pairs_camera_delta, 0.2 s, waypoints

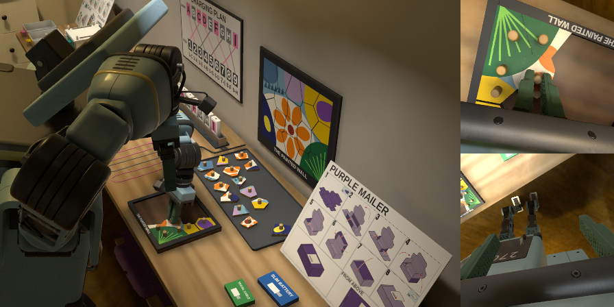R -122 25 1027, 1 84 54, 22 53 -82, 110. L -172 192 1607, -22 89 40, -56 -45 69, 11. Base. Camera 1873, 0 -84 -54

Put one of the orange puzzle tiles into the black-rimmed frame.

R: position x=+0 y=+0 z=+0 | L: rotation rx=-0.1 ry=+0.0 rz=+0.1 grip=+10 | base forward=+0 left=+0 turn_left=+0.0
